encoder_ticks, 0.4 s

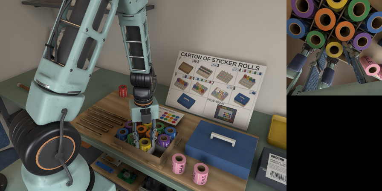R joints 13 28 16 133 -22 21 -25, 378 7 82, 0 0 -100, 73 -69 0, 47. Torso joints 381. Base. Camera -111 -341 664, 69 49 -53, 57 -82 -3
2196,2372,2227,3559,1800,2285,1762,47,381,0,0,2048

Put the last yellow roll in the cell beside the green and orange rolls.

2195,2373,2226,3559,1799,2283,1763,57,381,0,0,2048
